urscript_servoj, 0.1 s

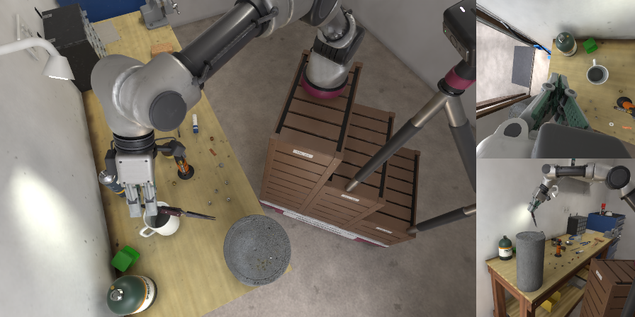R joints -70 41 53 15 59 33, 541 668 1126, -5 50 -86, 54 -72 -45, 2. Camera 301 731 1611, 18 -43 -89, -93 -36 -2
servoj([-1.2297, 0.7141, 0.9257, 0.2549, 1.0313, 0.5698])
rq_move(251)

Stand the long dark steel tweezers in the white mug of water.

servoj([-1.2178, 0.7458, 0.9024, 0.2198, 0.9758, 0.4209])
rq_move(254)
